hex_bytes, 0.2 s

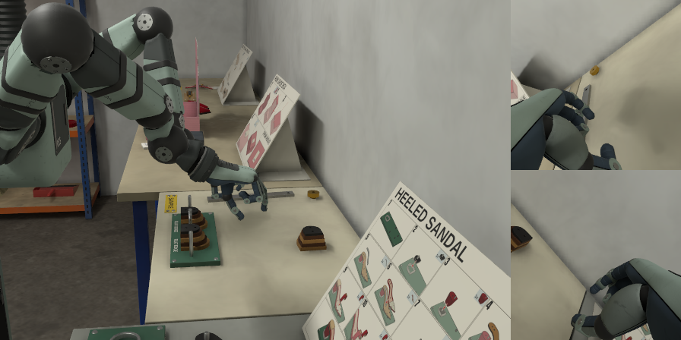R -4 392 970, 33 95 3, 94 -33 12, 20, tips 12 17 104, 13 62 105, 5 36 62, -9 34 56. L -59 501 1340, 19 98 4, -79 18 -59, 24, tips 13 -14 91, 13 -65 91, 5 -37 62, -9 -34 55. Base. Camera 553, 0 31 95, 100 -1 0

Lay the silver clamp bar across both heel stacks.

804801800800800800C1280080080080080080080080080080080080071B67C8A87C073F3FDB10800800800800800800800800800800800800800800800
